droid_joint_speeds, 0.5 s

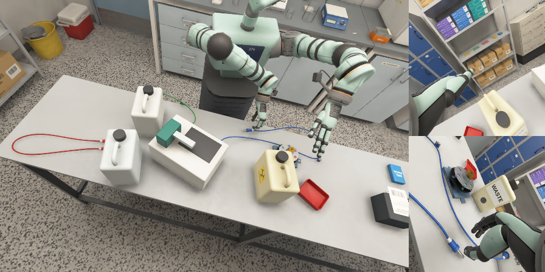R joints 127 20 -105 107 101 -88 134, 426 54 74, 2 -21 -98, 100 7 0, 28, tips 13 19 104, 20 60 105, 6 60 105. L joints 118 49 -77 59 124 -84 61, 645 107 343, -3 -25 -97, -99 13 0, 25, tips 47 -87 62, 23 -121 81, 4 -129 86. Torso joints 236. Base. Camera 987 -288 853, -52 11 -85, 3 99 11

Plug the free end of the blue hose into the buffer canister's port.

[-0.06, -0.09, -0.05, -0.04, -0.07, 0.02, 0.09, 0.66, 0.000, 0.000, 0.000, 0.000, 0.000, 0.000, 0.000, 0.000, 0.000, 0.00, 0.00, 0.00, 0.01, 0.00, 0.00, 0.00, 0.69, 0.000, 0.000, 0.000, 0.000, 0.000, 0.000, 0.000, 0.000, 0.000, 0.000, 0.000, 0.000, 0.000]
